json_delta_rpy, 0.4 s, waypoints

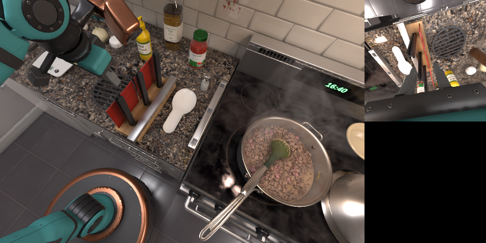R 475 -40 1161, 26 1 -96, 0 100 1, 38. Camera 297 -329 1512, 40 15 -90, 45 -89 5

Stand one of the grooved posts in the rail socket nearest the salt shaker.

{"arm": {"position": {"x": -14.5, "y": -32.2, "z": 3.9}, "rotation": {"roll": -0.2, "pitch": -1.7, "yaw": 0.0}}}
